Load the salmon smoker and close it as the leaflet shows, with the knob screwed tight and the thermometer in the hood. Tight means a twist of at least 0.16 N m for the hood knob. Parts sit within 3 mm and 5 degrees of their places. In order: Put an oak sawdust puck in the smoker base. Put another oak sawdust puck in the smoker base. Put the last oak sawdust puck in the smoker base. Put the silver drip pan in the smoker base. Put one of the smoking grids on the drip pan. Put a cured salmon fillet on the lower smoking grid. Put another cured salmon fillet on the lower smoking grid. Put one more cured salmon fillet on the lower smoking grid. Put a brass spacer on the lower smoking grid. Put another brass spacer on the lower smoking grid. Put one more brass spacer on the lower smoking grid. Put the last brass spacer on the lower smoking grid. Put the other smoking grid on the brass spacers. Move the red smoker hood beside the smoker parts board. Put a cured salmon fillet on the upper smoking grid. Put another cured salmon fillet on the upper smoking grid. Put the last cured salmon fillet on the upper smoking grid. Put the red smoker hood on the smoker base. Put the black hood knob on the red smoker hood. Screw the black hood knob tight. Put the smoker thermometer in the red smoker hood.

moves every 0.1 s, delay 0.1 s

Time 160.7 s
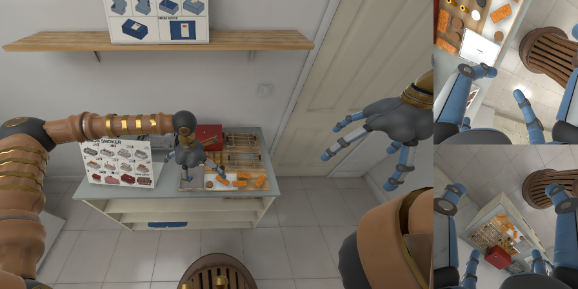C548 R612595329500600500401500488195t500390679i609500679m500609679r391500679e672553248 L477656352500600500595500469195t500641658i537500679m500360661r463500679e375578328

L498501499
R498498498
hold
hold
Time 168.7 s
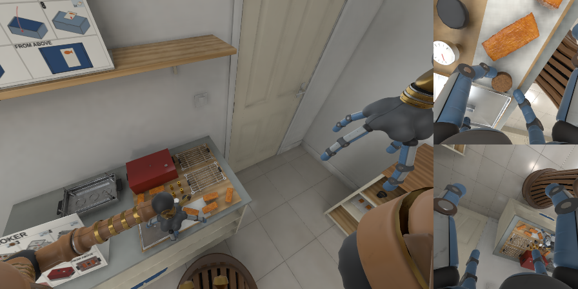C548 R612595329500600500401500488195t500390679i609500679m500609679r391500679e672553249 L452721312500600500600500508195t500641658i537500679m500360661r463500679e362644259

hold
L499488499
L499475499
L500473499
L499477499
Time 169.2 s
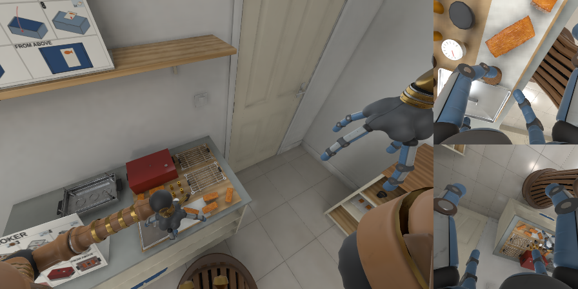C548 R612595329500600500401500488195t500390679i609500679m500609679r391500679e672553249 L452712312500600501600500508195t500641658i538500679m500360661r463500679e361643260

L499487498
L500496499
hold
L499500499
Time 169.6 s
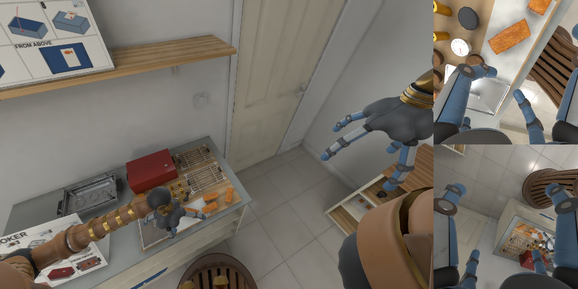C548 R612595329500600500401500488195t500390679i609500679m500609679r391500679e672553249 L452709312500600500600500508195t500641658i538500679m500360661r463500679e361643260

L498499499
L497495502500498500500
L494491508500496500500e500498503
L488493519500492500500e500499503
L482497528500488500500e502502501
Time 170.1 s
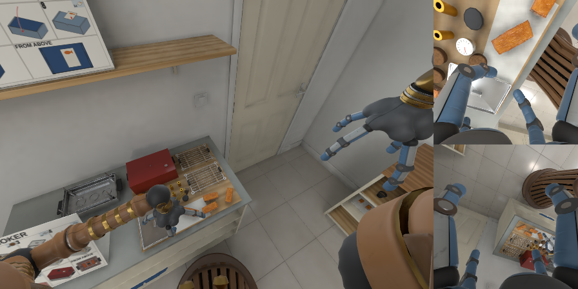C548 R612595329500600500401500488195t500390679i609500679m500609679r391500679e672553249 L451707314500600500599500511195t500641658i538500679m500360661r463500679e361642261

L481499531500487500500e504505500
L482500528500488500500e504504501
L487505519501491500500
L493509510501495500500
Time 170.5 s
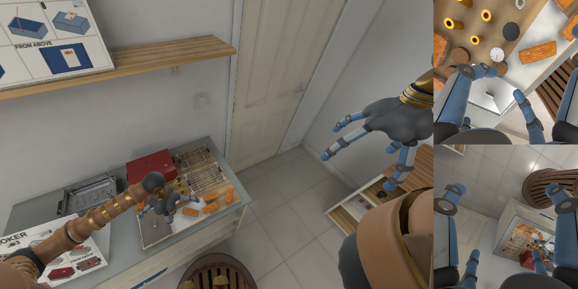C548 R612595329500600500401500488195t500390679i609500679m500609679r391500679e672553249 L443707327500600499596500529195t500641658i538500679m500360661r463500679e363644261

L496507503
hold
hold
hold
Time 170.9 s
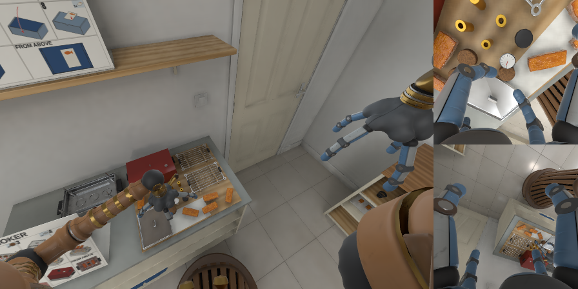C548 R612595329500600500401500488195t500390679i609500679m500609679r391500679e672553249 L441709330500600500594500534195t500641658i538500679m500360661r463500679e363645260

L500507499500498500500
L501515498500495500500
L500520498
L500521498
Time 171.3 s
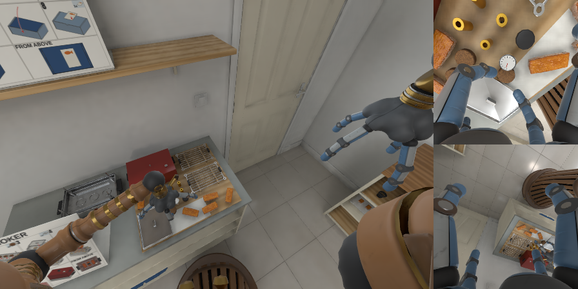C548 R612595329500600500401500488195t500390679i609500679m500609679r391500679e672553249 L441713330500600500593500537195t500641658i538500679m500360661r463500679e365646259

L499517498
L499512499e506508493
L499506499501499500500
hold
